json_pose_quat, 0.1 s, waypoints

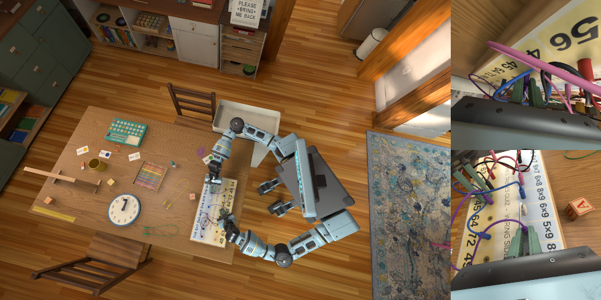R 585 -254 67, 41 58 -71, 82 -58 1, 11. L 582 -107 68, -5 -71 -70, 100 -8 1, 12. Base. Camera 627 -72 1417, -19 -29 -94, -89 46 4
{"right": {"position": [0.585, -0.254, 0.067], "rotation": [0.173, -0.819, -0.427, -0.343], "gripper": 0.011}, "left": {"position": [0.582, -0.107, 0.068], "rotation": [0.265, 0.679, 0.625, -0.280], "gripper": 0.012}, "base": [0.000, 0.000, 0.000]}

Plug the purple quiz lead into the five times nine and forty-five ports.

{"right": {"position": [0.585, -0.255, 0.069], "rotation": [0.170, -0.822, -0.428, -0.334], "gripper": 0.000}, "left": {"position": [0.581, -0.106, 0.071], "rotation": [0.255, 0.682, 0.628, -0.275], "gripper": 0.000}, "base": [0.001, 0.000, -0.001]}
